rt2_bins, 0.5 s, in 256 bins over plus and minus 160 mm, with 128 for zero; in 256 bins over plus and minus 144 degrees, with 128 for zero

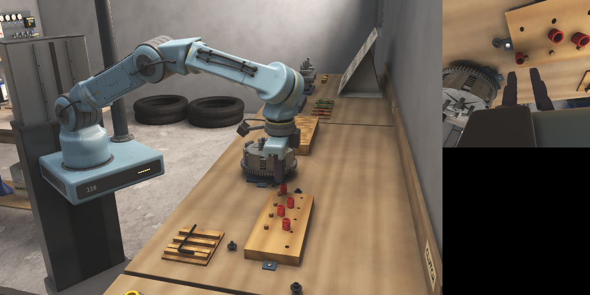R 723 199 80, 0 1 -100, 53 -85 -1, 21. Base. Camera 1305 -438 460, -73 59 -35, 64 77 -5

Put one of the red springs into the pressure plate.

0 132 131 115 128 128 128 180 128 128 128
